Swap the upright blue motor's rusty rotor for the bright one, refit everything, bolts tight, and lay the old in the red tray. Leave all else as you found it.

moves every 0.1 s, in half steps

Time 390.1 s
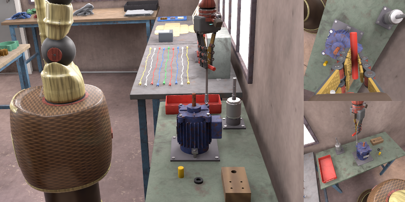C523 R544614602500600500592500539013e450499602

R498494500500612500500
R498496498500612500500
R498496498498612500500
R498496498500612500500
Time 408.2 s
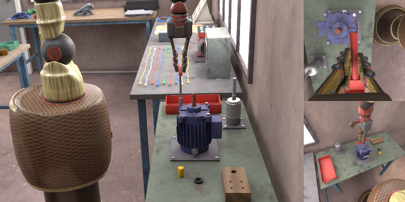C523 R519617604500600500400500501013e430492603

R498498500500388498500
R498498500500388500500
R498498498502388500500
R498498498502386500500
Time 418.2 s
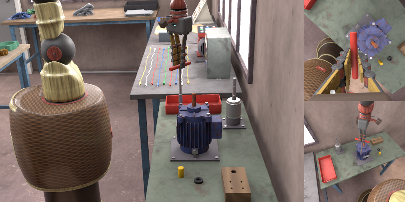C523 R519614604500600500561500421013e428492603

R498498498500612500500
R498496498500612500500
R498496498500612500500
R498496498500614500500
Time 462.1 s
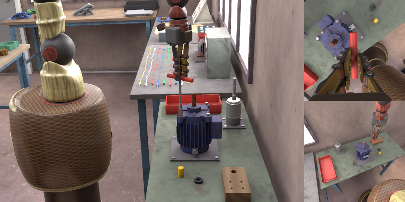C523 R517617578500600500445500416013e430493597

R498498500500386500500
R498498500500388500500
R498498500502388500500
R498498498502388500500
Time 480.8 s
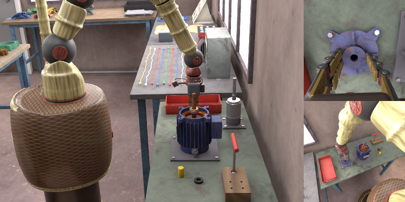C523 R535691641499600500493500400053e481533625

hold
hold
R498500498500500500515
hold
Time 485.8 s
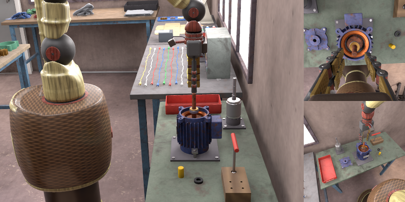C523 R531632591500600500493500400047e448499598

R498514498
R496532499
R496544501
R498546500
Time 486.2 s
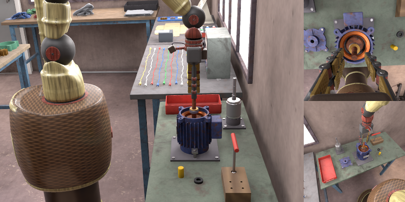C523 R531639591500600500493500400047e451501598

R498548500
R498546498
R498546498
R496546499
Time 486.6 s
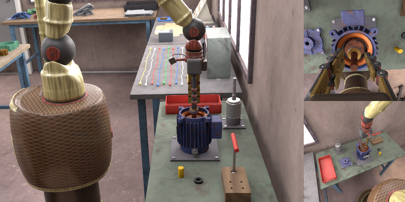C523 R531650591499600500493500400047e457506597

R498538500
R498526500
R496512501
hold
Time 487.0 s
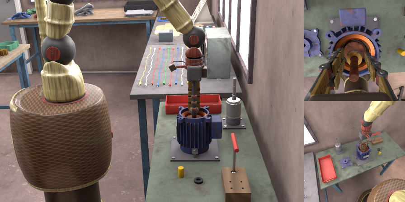C523 R531655591499600500493500400047e460509597

hold
R498496500500500498460
R498498500500500498460
R498498500500500500460
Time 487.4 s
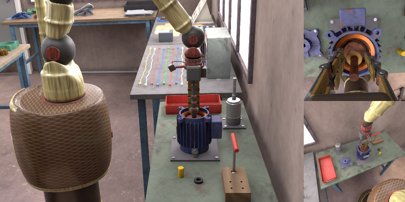C523 R531655591500600500493500400047e460509597

hold
hold
R498496500500500500460
R498496500500500500461
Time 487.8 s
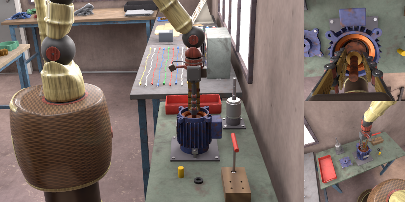C523 R531655591500600500493500400034e460509597

hold
hold
hold
hold
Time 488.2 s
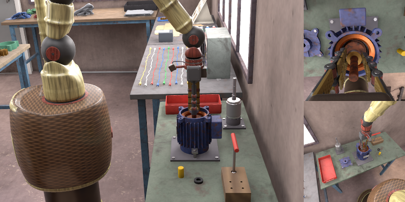C523 R531655591500600500493500400033e460509597

hold
R498482500
R498468500
R500454500
R500446500
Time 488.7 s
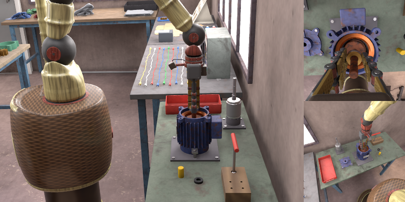C523 R531653591500600500493500400033e458507597

R498446500
R500436500
R500438500
R500446500
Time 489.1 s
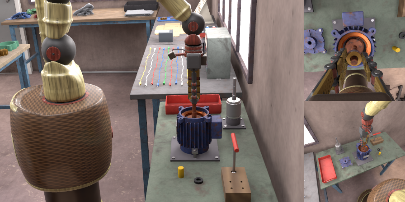C523 R531642591500600500493500400033e453503598

R498454500
R500450500
R498452500
R498458500
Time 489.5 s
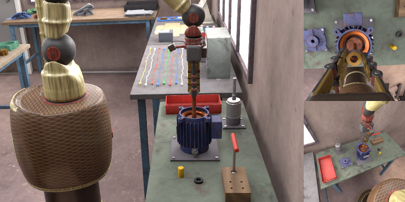C523 R531635590500600500493500400033e449500598

R496474501
R496508501
hold
R500506500
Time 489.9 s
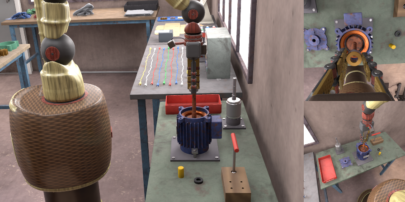C523 R531634591500600500493500400033e449500598

R498490500
R499472504
R506458511
R524460525
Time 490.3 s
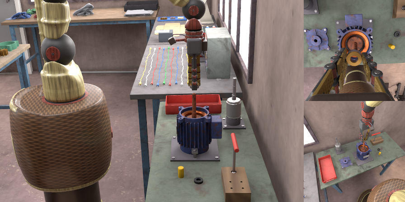C523 R531630591500600500493500400033e446499599

R540476541
R559490558
R571498571
R576502578
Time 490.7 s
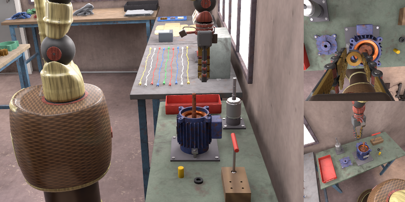C523 R542626601499600499493499400033e455502603

R578500580
R578500580
R580500579
R580500579
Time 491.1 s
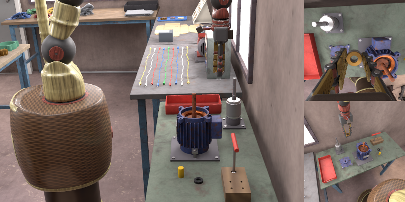C523 R561627620499600499493499400033e468510610

R580500579
R578502576
R573500570
R556500555
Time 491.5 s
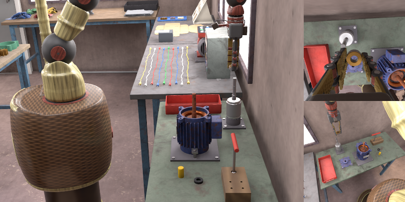C523 R578628637499600499493499400033e481521618

R538498537
R516496514
hold
hold
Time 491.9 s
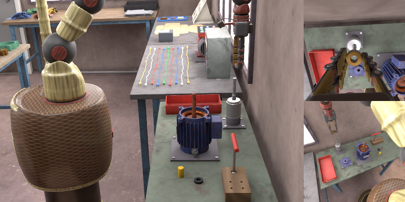C523 R583628642500600500493500400033e485525620

hold
hold
hold
hold
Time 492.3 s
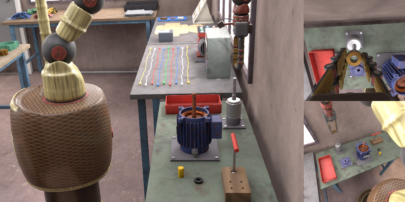C523 R583628642500600500493500400033e485525620

R497496496
hold
hold
hold
R486516500
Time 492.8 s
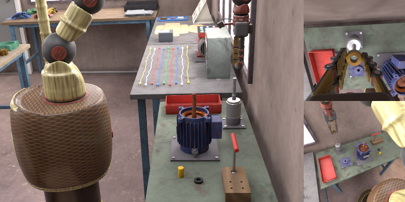C523 R583628642500600500493500400033e485525620

R476536501
R476546499
R486538500
R492534499
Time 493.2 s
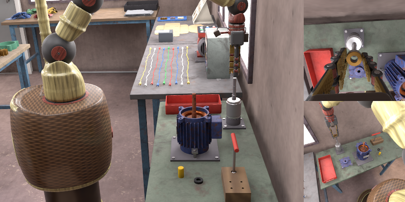C523 R579638643500600500493500400033e485526621

R496526499
R497518496
R497514496
R497510496
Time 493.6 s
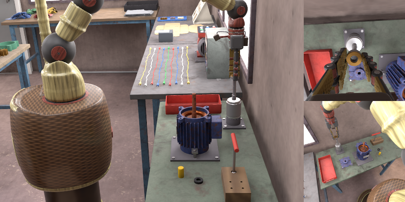C523 R579641643500600500493500400033e486527621

hold
hold
R497504496
R497500496500500500510
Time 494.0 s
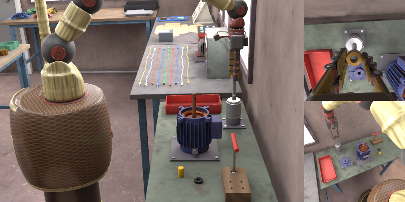C523 R579641643500600500493500400033e486528621

R497500496500500500509
hold
hold
hold
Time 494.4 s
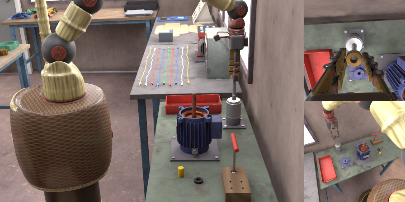C523 R579642642500600500493500400037e486528621

hold
R496490499
R496482499
R498472498
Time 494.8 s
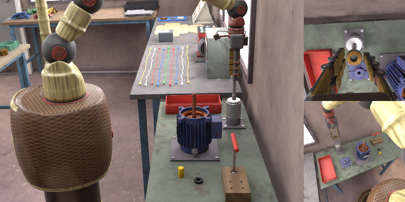C523 R579640643500600500493500400042e485527621

R497470496
R497474496
hold
R500492498
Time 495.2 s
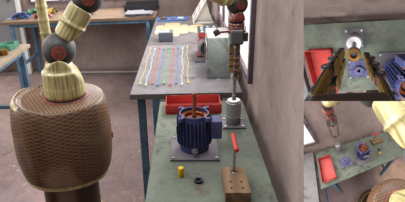C523 R579636642500600500493500400042e484525621

hold
R498496498500500500475
hold
hold
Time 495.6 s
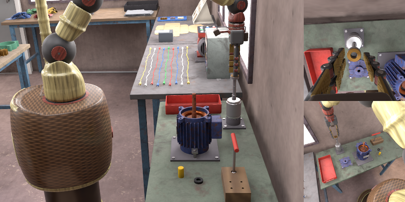C523 R579636642500600500493500400042e484525621

hold
hold
hold
hold
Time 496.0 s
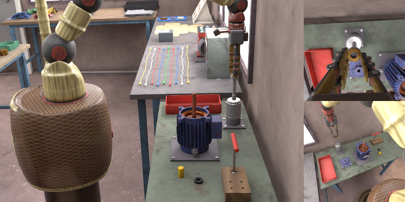C523 R579636642500600500493500400027e484525621

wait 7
R497496496
hold
hold
hold
R498512498
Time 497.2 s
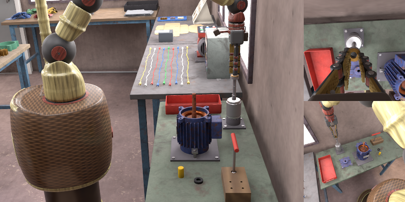C523 R579636642500600500493500400017e484525621

R498530498
R497540496
R497552496
R498568498
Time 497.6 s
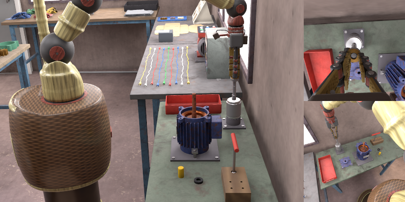C523 R579639642501600500493500400017e486527621

R498574498
R498572498
R495566497
R495560497
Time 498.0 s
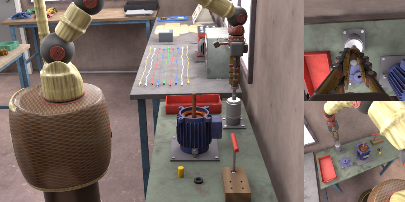C523 R579649642500600500493500400017e489532622

R495554497
R498550498
R498546498
hold
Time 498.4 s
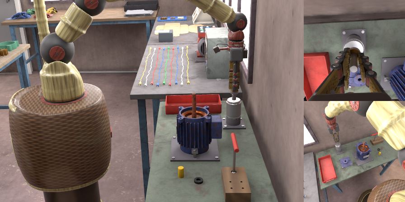C523 R579654642500600500493500400017e491535622

hold
hold
R497530496
R498536498
hold
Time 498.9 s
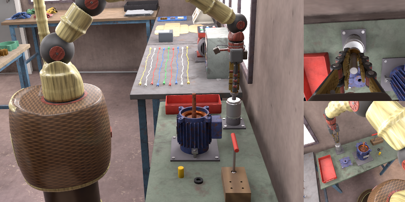C523 R579656642500600500493500400017e491536622

hold
hold
R497532496
R497538496
hold
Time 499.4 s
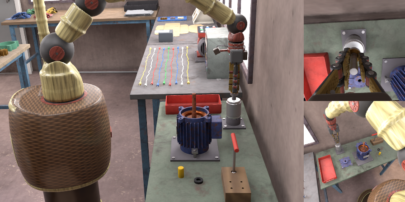C523 R579656642500600500493500400017e491536622

hold
R498518498
R498494498500500500519
R498470498
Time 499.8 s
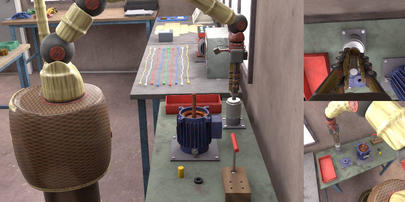C523 R579656642499600500493500400017e491536622

R495444497
R489412495
R491398495
R493406493
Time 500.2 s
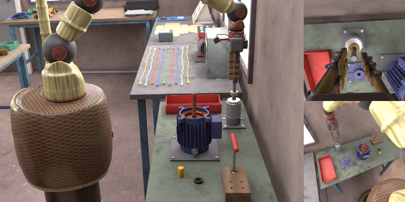C523 R579641642500600500493500400036e485527621

R490430485500500500500
R476456471
R459474455
R441486438
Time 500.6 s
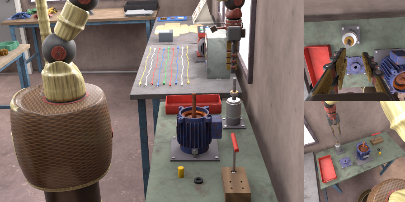C523 R574631637500600500493500400036e479519618

R429494425
R424496420
R421498416
R423498416
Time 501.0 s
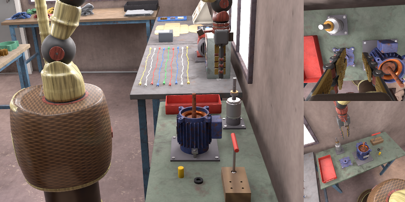C523 R561631623501600500493500400036e467509610

R423498416
R421500416
R422498418
R426498422
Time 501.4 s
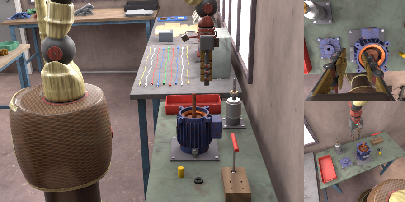C523 R544631605501600500493500400036e455503603

R433498429
R448500445
R467502464
R483500482
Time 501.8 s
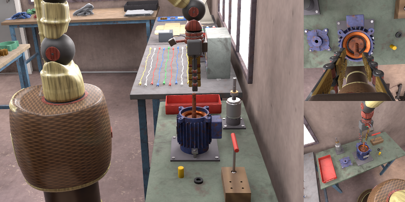C523 R532631592501600500493500400036e447499599

hold
hold
hold
hold
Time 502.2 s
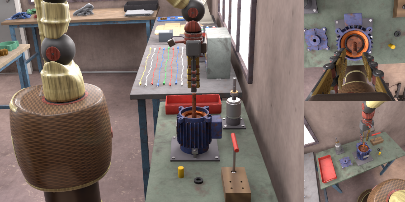C523 R531632591500600500493500400036e447499598

R498496500
R498496502
hold
hold
hold
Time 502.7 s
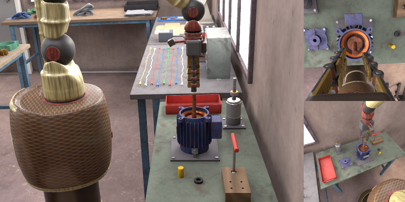C523 R531632591500600500493500400036e447499599

R498514498
R498532498
R497546496
R500548498
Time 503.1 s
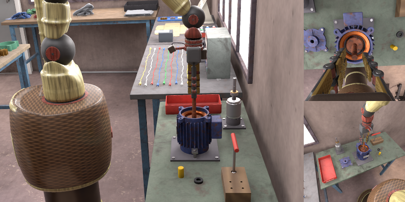C523 R531638591500600500493500400036e451502598

R498548498
R498542500
R496532499
R496524501
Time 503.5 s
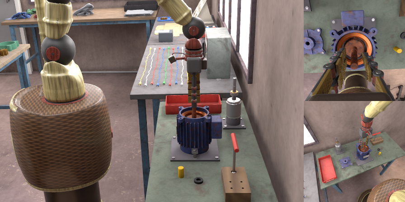C523 R531648590500600500493500400036e456505597

R498512500
hold
hold
R496496501500500500464
hold
